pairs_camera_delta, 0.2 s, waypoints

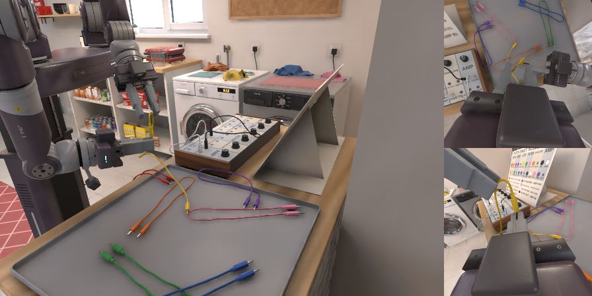R -180 -10 703, 85 -15 50, 52 35 -78, 2. L -182 -91 710, 37 91 -17, -84 25 -49, 30. Base. Camera 1286, -3 -91 -42

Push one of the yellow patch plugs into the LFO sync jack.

R: position x=+0 y=+0 z=+0 grip=-2 | L: position x=-3 y=+6 z=-17 rotation rx=-0.4 ry=+0.9 rz=+0.5 | base forward=+0 left=+0 turn_left=+0.0
